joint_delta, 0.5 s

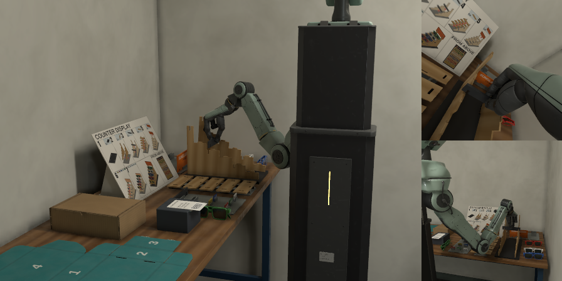R joints -56 31 108 13 -98 -20, 378 552 164, 10 8 -99, 15 99 9, 0, tips 19 44 148, 30 62 150, 9 65 150, -14 52 67. Torso joints 562. Base. Camera -1828 -140 656, 93 30 -21, 30 -95 -1

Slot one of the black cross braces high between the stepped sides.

R489483505483534486499t503523491i497486494m499491495r500500500 B500500500
